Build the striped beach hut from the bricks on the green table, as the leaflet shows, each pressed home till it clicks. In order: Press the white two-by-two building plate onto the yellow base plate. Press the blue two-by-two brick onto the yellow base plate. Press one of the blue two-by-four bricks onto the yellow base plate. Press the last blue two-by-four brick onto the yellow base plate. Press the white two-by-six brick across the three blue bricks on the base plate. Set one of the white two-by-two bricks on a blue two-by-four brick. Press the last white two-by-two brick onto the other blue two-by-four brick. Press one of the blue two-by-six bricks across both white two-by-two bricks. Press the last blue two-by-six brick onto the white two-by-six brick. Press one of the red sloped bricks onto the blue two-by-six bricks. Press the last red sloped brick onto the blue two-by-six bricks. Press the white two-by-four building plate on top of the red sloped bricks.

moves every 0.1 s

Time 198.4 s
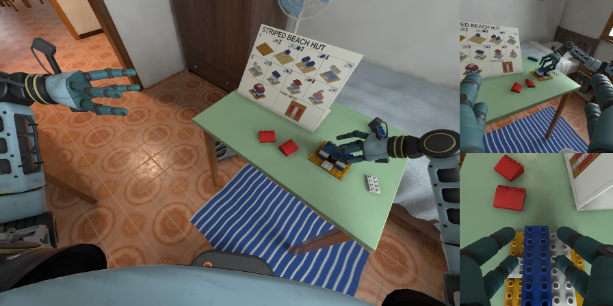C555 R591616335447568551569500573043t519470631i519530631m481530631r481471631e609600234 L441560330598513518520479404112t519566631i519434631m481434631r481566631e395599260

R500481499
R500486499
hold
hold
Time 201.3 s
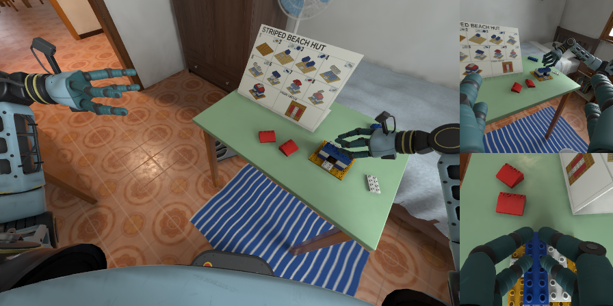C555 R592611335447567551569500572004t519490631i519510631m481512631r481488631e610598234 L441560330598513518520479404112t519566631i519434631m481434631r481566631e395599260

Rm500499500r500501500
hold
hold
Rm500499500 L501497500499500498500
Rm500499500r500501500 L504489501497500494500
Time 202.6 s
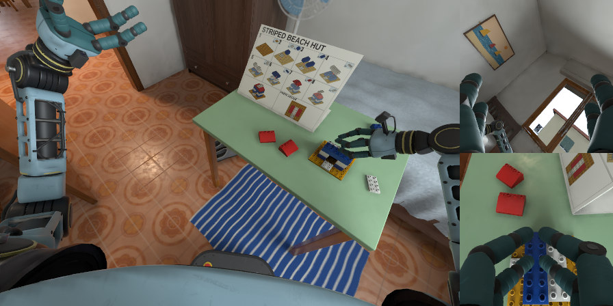C555 R592611334447567552569500572004t519490631i519510631m481511631r481489631e610598234 L446519341579441518461430440112t519566631i519434631m481434631r481566631e399598269

L482440550436537436500e516497523
L475456566430546432500e518496526
L463476582426553426500
L454497593426558419500
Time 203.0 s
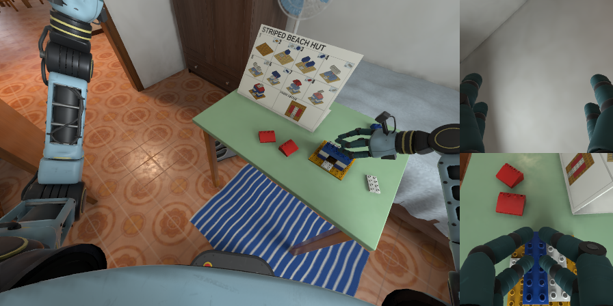C555 R592611334447567552569500572004t519490631i519510631m481511631r481489631e610598234 L435503365535419548407476528112t519566631i519434631m481434631r481566631e404595278

L457518596428560414500
L474535589431560411500e523485529
L498545576434558411500e523483529
L522547559437554413500e522480528
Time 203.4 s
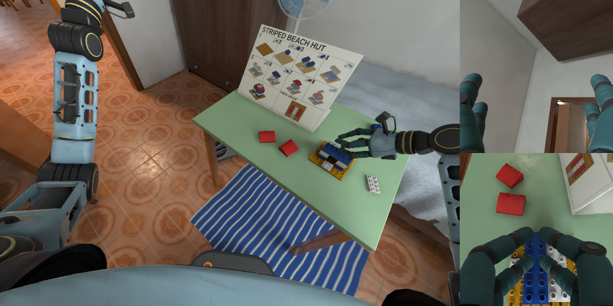C555 R592611334447567552569500572004t519490631i519510631m481511631r481489631e610598234 L427515396515453587481585549112t519566631i519434631m481434631r481566631e410590288

L541544540438549418500e520478526
L554538521440545425500e518476524
L559532505441539435500e515476520
L555529493444531447500e510477516
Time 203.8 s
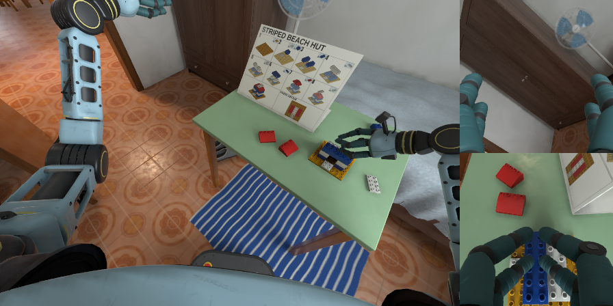C555 R592611334447567552569500572004t519490631i519510631m481511631r481489631e610598234 L445530404541496591566570473112t519566631i519434631m481434631r481566631e417583295

L543529487447522460500e507479513
L531529485452514471500e502481509
L520526484459509480500e501484507
L513522485467505486500e500488505
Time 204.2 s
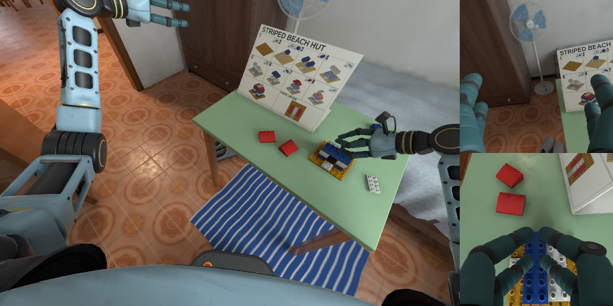C555 R592611334447567552569500572004t519490631i519510631m481511631r481489631e610599234 L456540399560524577575518436112t519566631i519434631m481434631r481566631e418577299

L508516488475503491500e501490504
L504510491483501495500
L502505495491501498500
hold
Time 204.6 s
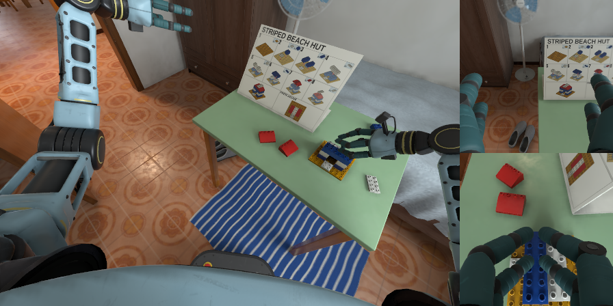C555 R592612334447567552569500572004t519490631i519510631m481511631r481489631e610599234 L458544396563534570574500433112t519566631i519434631m481434631r481566631e418575300

hold
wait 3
L499498498
hold
hold
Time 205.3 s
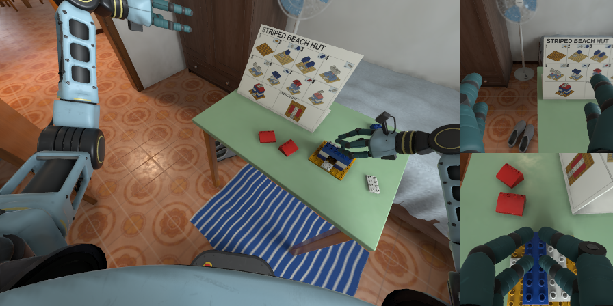C555 R592612334447567552569500572004t519490631i519510631m481511631r481489631e610599234 L458544396563534570574500433112t519566631i519434631m481434631r481566631e418575300

L499499498
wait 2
R499494499
R499488499
R500476499
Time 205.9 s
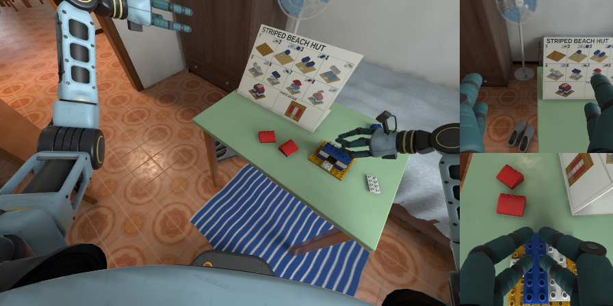C555 R592610334447567552569500572004t519490631i519510631m481511631r481489631e610598234 L458544396563534570574500433112t519566631i519434631m481434631r481566631e418575300

R500466499
R500459499
R500458499
R500465499
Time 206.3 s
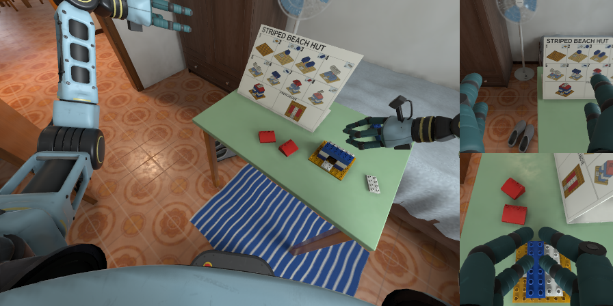C555 R592598334447567552569500572004t519490631i519510631m481511631r481489631e613594237 L458544396563534570574500433112t519566631i519434631m481434631r481566631e418575300

R499476499
R499487499
hold
hold
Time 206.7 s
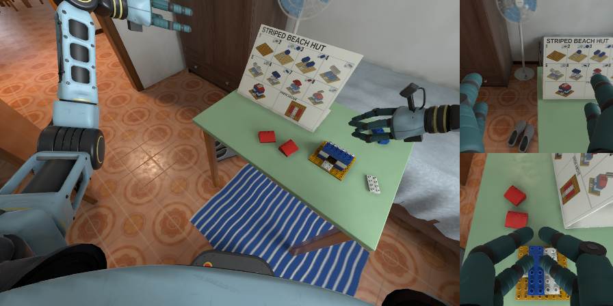C555 R592592334447567551569500572004t519490631i519510631m481511631r481489631e614592239 L458544396563534570574500433112t519566631i519434631m481434631r481566631e418575300

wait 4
R499499499
hold
hold
B500500498
B502499491
B504497481
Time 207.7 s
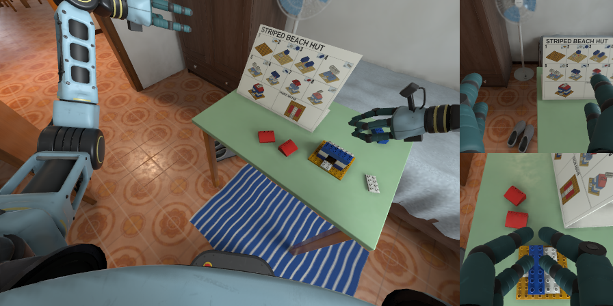C555 R592591334447567552569500572004t519490631i519510631m481511631r481489631e614592239 L458544396563534570574500433112t519566631i519434631m481434631r481566631e418575300

B507495470
B509493460
B511492450
B512491442
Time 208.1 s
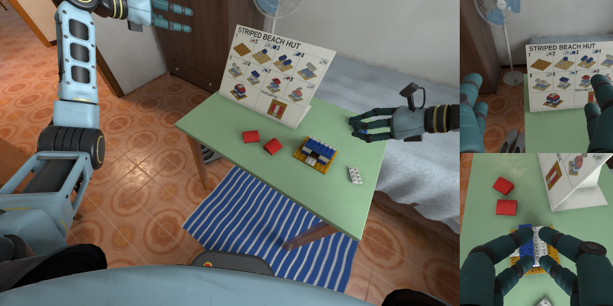C555 R592591334447567552569500572004t519490631i519510631m481511631r481489631e615592237 L458544396563534570574500433112t519566631i519434631m481434631r481566631e420575302

B513489434
B515488428
B516487422
B517486418
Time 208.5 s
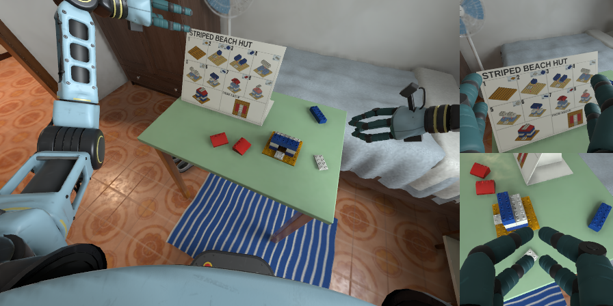C555 R592591334447567552569500572004t519490631i519510631m481511631r481489631e614592239 L458544396563534570574500433112t519566631i519434631m481434631r481566631e418575300

B517486416
B517486415
B517486415
B517486416
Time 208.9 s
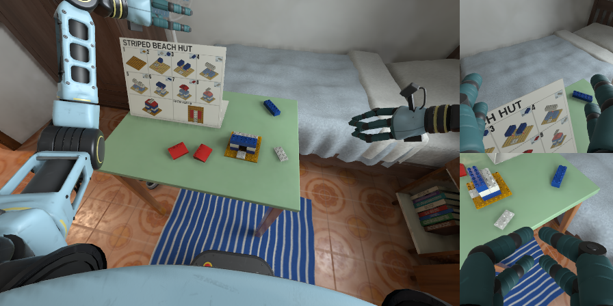C555 R592591334447567552569500572004t519490631i519510631m481511631r481489631e616592236 L458544396563534570574500433112t519566631i519434631m481434631r481566631e421575303

B517486419
B516487424
B514488429
B513490436
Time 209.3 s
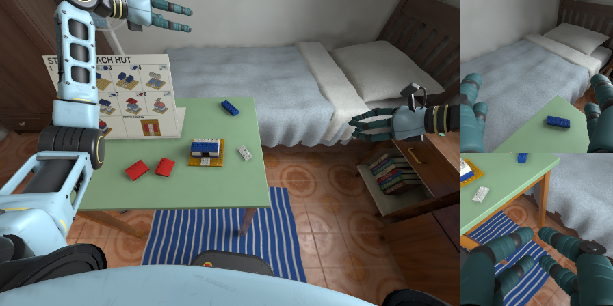C555 R592592334447567551569500572004t519490631i519510631m481511631r481489631e614592239 L458544396563535570574500433112t519566631i519434631m481434631r481566631e417575299

B512491444
B510492453
B508494462
B506496472
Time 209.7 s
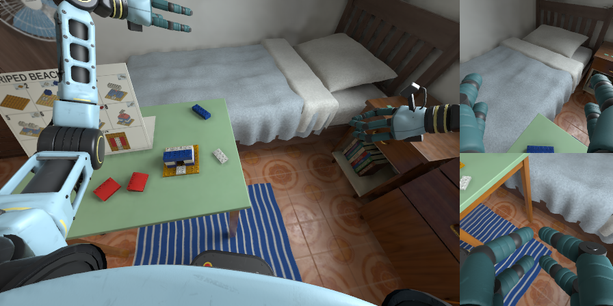C555 R592592334447567551569500572004t519490631i519510631m481511631r481489631e614592239 L458544396563535570574500433112t519566631i519434631m481434631r481566631e417575299

B504497482
hold
hold
hold
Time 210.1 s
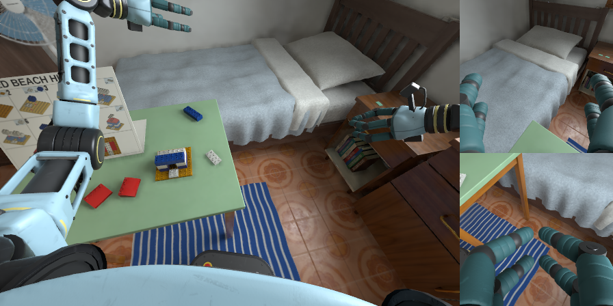C555 R592592334447567552569500572004t519490631i519510631m481511631r481489631e614592239 L458544396563534570574500433112t519566631i519434631m481434631r481566631e417575300

hold
hold
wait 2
L499500499
L499505499
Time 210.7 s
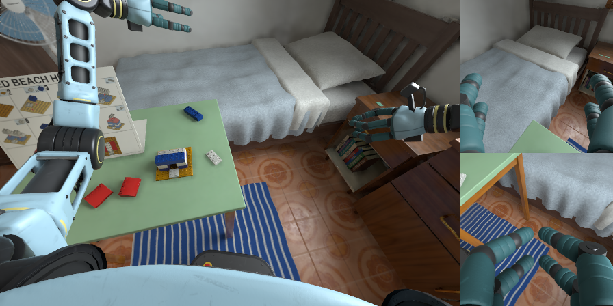C555 R592591334447567552569500572004t519490631i519510631m481511631r481489631e614592239 L458544396563534570574500433112t519566631i519434631m481434631r481566631e418575300

L499511499499500501500
L499524499498500502500
L499536499496500504500
L499548500495500504500
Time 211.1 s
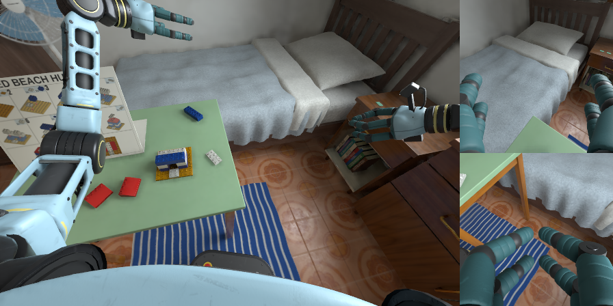C555 R592592334447567552569500572004t519490631i519510631m481511631r481489631e614592239 L458551396562537569574500433112t519566631i519434631m481434631r481566631e417578298

L499556500494500505500
L499560500494500505500
L499561499494499506500
L499561499494499506500
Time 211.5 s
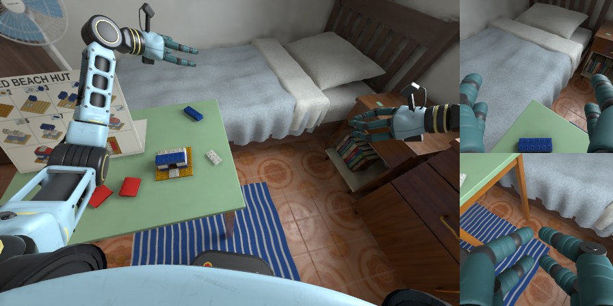C555 R592592334447567552569500572004t519490631i519510631m481511631r481489631e614592239 L458571396560545566574500433112t519566631i519434631m481434631r481566631e417585294

L499561499493500506500
L499561500493500506500
L498562500493500506500
L498561500494499506500
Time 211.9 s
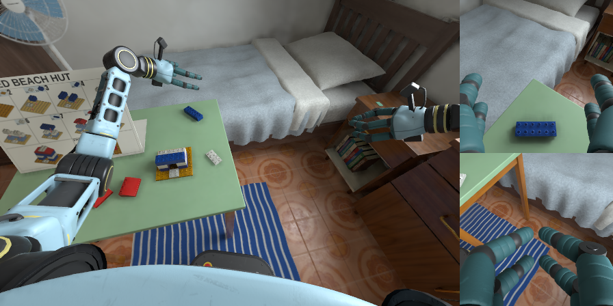C555 R592592334447567552569500572004t519490631i519510631m481511631r481489631e614592239 L457593397556555562574500433112t519566631i519434631m481434631r481566631e417590291

L499560500494499505500
L499556499495500505500
L499549499495500504500
L499537499496500504500
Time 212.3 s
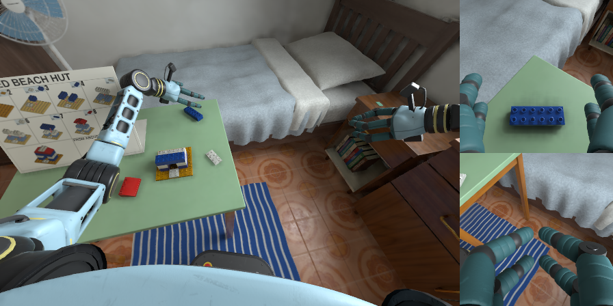C555 R592592334447567552569500572004t519490631i519510631m481511631r481489631e614592239 L457613397553561559575500433112t519566631i519434631m481434631r481566631e419594290

L500524499
L500512499
L499504499
hold
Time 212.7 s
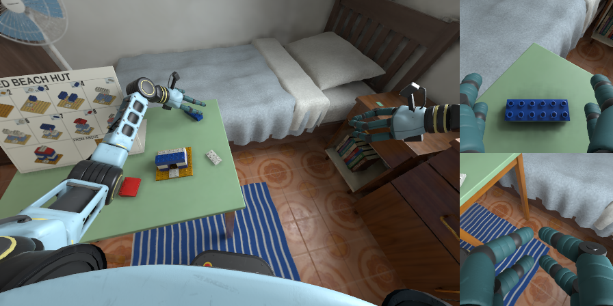C555 R592592334447567552569500572004t519490631i519510631m481511631r481489631e614592239 L457619397551564557575500433112t519566631i519434631m481434631r481566631e421595289

hold
hold
L501503500
L502507500
L504514501500499500500
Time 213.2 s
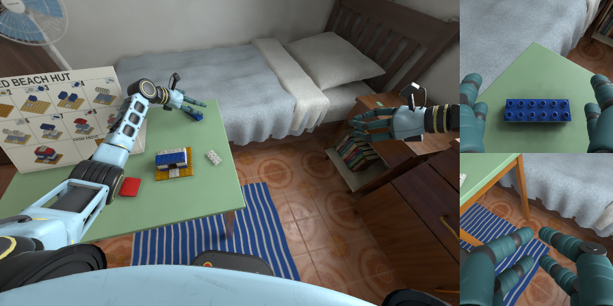C555 R592592334447567552569500572004t519490631i519510631m481511631r481489631e614592239 L457621397551564557575500434112t519566631i519434631m481434631r481566631e421595290

L504518501
L503520501
L502518500
L501513500
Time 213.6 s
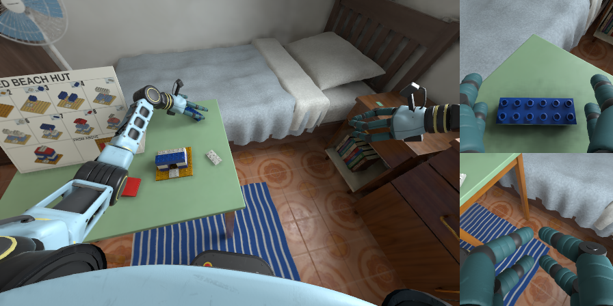C555 R592592334447567552569500572004t519490631i519510631m481511631r481489631e614592239 L458628398551564558575500434112t519566631i519434631m481434631r481566631e423596290

L500508499
L500504499
hold
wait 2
Lt500494500i500506500m500506500r500494500
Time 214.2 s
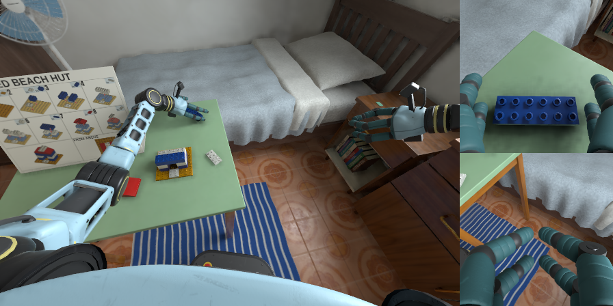C555 R592592334447567552569500572004t519490631i519510631m481511631r481489631e614592239 L459629398550564558575500434112t519566631i519434631m481434631r481566631e424596289

Lt500488500i500512500m500512500r500488500
Lt500488500i500512500m500512500r500488500
Lt500495501i500508502m500509502r500492502
Lt500498500i500503500m500503500r500498500
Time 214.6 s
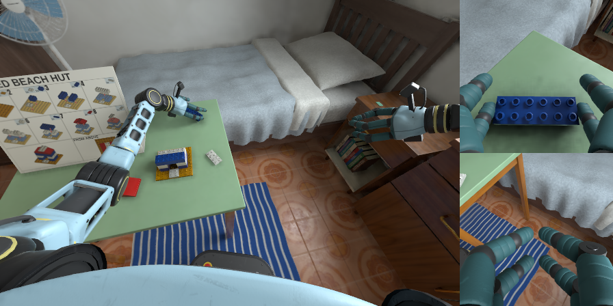C555 R592592334447567552569500572004t519490631i519510631m481511631r481489631e614592239 L459629398550564558575500434093t519554631i519445631m481445631r481555631e424596289

Lt500494500i500509501m500510501r500490501
Lt500484501i500523501m500525501r500475501
Lt500476500i500536498m500538498r500461498
Lt500506499i500493498m500500499r500499499
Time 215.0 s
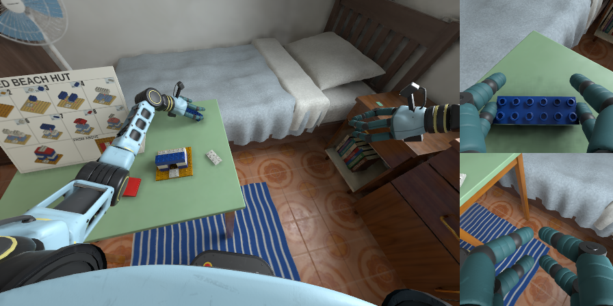C555 R592592334447567552569500572004t519490631i519510631m481511631r481489631e614592239 L459629398550564558575500434058t519539633i519465633m481447632r481553632e424596290

L499496499r500500499
L499492498499499500500
L498487493500497500500
L497484486500494500500m500503500r500498500
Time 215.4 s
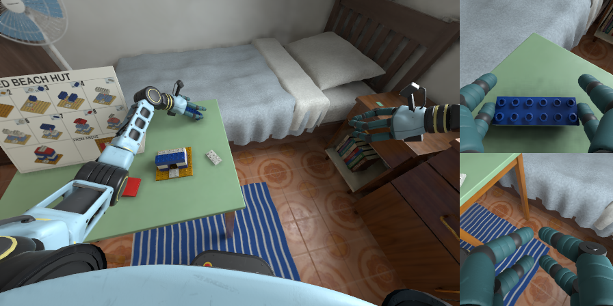C555 R592592334447567552569500572004t519490631i519510631m481511631r481489631e614592239 L458628398550564558576500435087t519552631i519450631m481445631r481555631e423596289

L495483474500490500500r500497500e478515476
L493483464500485500500
L492486456500482500500
L492488451500479500500m500504501r500497501
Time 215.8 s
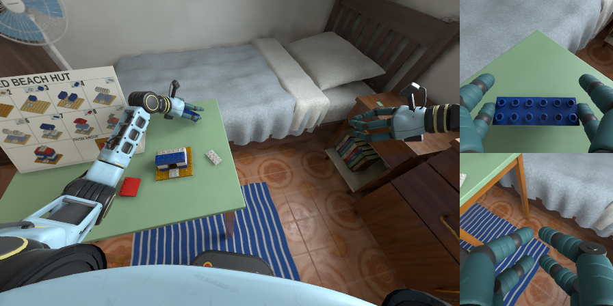C555 R592591334447567551569500572004t519490631i519510631m481511631r481489631e614592239 L456622387540564565585500448090t519553631i519447631m481445630r481555630e415602279

L491489449500478500500r500496501
L491489449500478500500
L490489449500478500500m500504501
L490490449500478500500r500495501
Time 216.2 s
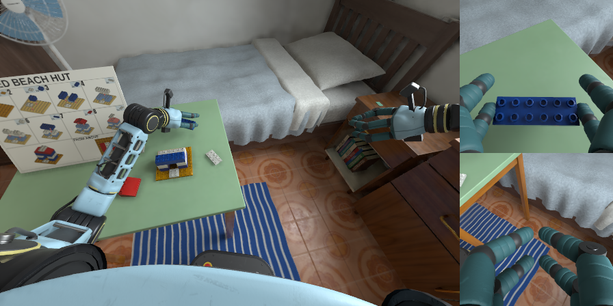C555 R592591334447567551569500572004t519490631i519510631m481511631r481489631e614592239 L453618372524564573595501468090t519553631i519447631m481446631r481555631e411609264

L489490449500477500500m500505501
L489490449500477500500
L489490450499477500500r500495501e508510471
L490492452499478500500e508508474
